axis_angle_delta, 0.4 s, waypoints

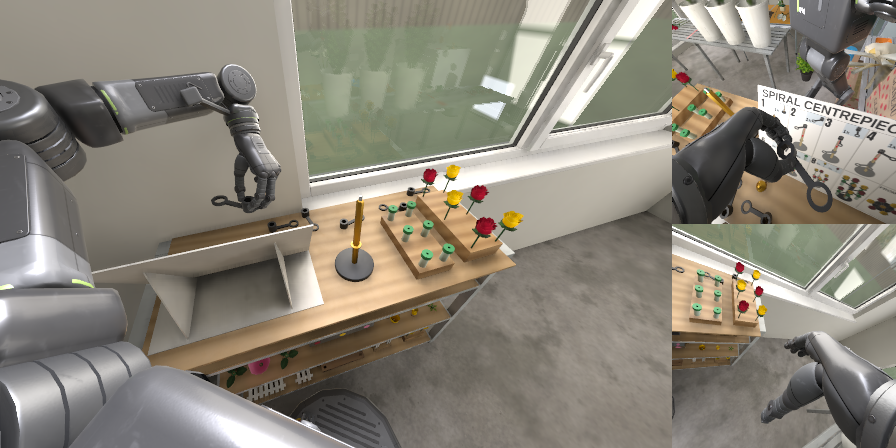R 313 -394 389, 0 0 -100, 100 0 0, 96, tips 15 -12 123, 21 106 124, 4 106 125, -13 107 122, -28 104 102. L 373 330 276, -39 25 -89, 21 96 18, 21, tips 15 -28 124, 24 -63 125, 6 -65 126, -10 -43 56, -22 -42 51. Base. Head 18 45. Camera 69 25 590, 67 22 -71, 32 -95 0

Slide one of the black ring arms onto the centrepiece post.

right position: 0.0 0.0 0.0
left position: 1.3 -4.6 1.7; rotation: 0.01 0.01 1.00 18.6; gripper: 0.6; thumb: 0.1 -1.8 -0.5; index: -0.1 0.7 -0.2; middle: -0.1 1.1 -0.5; ring: 0.0 0.0 0.0; little: 0.0 0.0 0.0
base: 0.0 0.0 0.0
